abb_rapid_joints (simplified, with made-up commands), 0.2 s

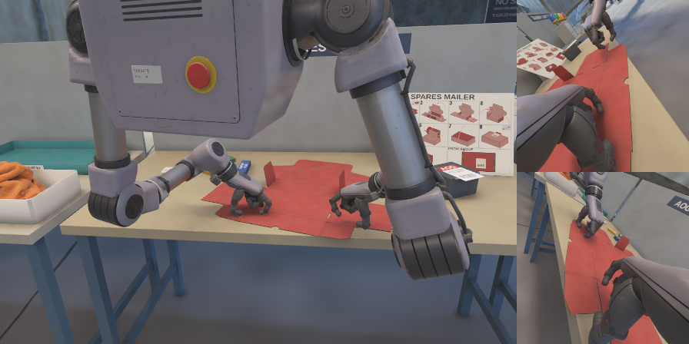R joints -10 23 98 -117 64 113, 376 -184 27, 8 12 -99, 51 85 14, 29, tips 15 16 108, 24 77 110, 5 44 74, -11 40 67, -27 37 60. L joints -8 5 100 -142 74 115, 369 101 1, 0 0 -100, -48 87 0, 29, tips 15 -16 108, 24 -77 109, 5 -44 74, -11 -40 66, -27 -37 59. Torso joints 505. Base. Camera -513 -313 520, 85 37 -37, 38 -92 -4
T_ROB_R: MoveAbsJ [-10.3,22.7,97.6,-116.8,64.1,113.0], v10, fine, tool0;
T_ROB_R: g_MoveTo 29.2;
T_ROB_R: Set_thumb [15.3,15.9,108.1];
T_ROB_R: Set_index [23.6,76.6,109.5];
T_ROB_R: Set_middle [5.0,43.7,73.9];
T_ROB_R: Set_ring [-11.3,40.1,66.5];
T_ROB_R: Set_little [-27.0,37.5,60.0];
T_ROB_L: MoveAbsJ [-8.0,5.3,99.5,-141.7,73.7,115.4], v10, fine, tool0;
T_ROB_L: g_MoveTo 29.4;
T_ROB_L: Set_thumb [15.1,-15.7,108.3];
T_ROB_L: Set_index [23.6,-76.6,109.4];
T_ROB_L: Set_middle [5.0,-43.5,74.4];
T_ROB_L: Set_ring [-11.3,-40.0,66.2];
T_ROB_L: Set_little [-27.0,-37.4,59.4];
Set_torso [504.6];
Set_base [0.0,0.0,0.0];

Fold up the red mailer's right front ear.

T_ROB_R: MoveAbsJ [-10.3,22.7,97.7,-117.0,64.2,113.1], v10, fine, tool0;
T_ROB_R: g_MoveTo 29.0;
T_ROB_R: Set_thumb [15.2,15.7,108.1];
T_ROB_R: Set_index [23.5,76.7,109.5];
T_ROB_R: Set_ring [-11.3,40.1,66.6];
T_ROB_R: Set_little [-27.0,37.5,60.1];
T_ROB_L: MoveAbsJ [-8.1,5.1,98.8,-141.8,73.1,114.9], v20, fine, tool0;
T_ROB_L: g_MoveTo 29.7;
T_ROB_L: Set_thumb [15.3,-15.8,108.7];
T_ROB_L: Set_index [23.8,-77.4,110.5];
T_ROB_L: Set_middle [5.0,-43.5,74.5];
T_ROB_L: Set_ring [-11.4,-40.4,66.5];
T_ROB_L: Set_little [-27.1,-37.6,60.0];
